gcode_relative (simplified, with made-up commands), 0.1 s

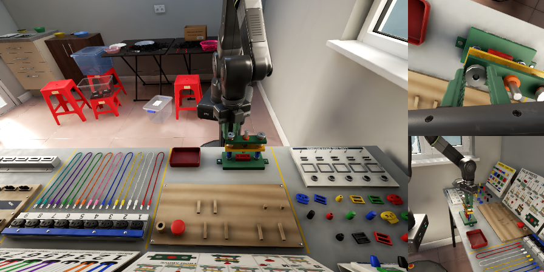R 439 114 907, 0 0 -100, -66 75 0, 28. Base. Camera 929 207 1318, -71 -28 -64, -33 94 -5

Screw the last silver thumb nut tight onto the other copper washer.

G91 G1 X0.0 Y0.0 Z0.0 A0.0 B0.0 C0.0 S43.1
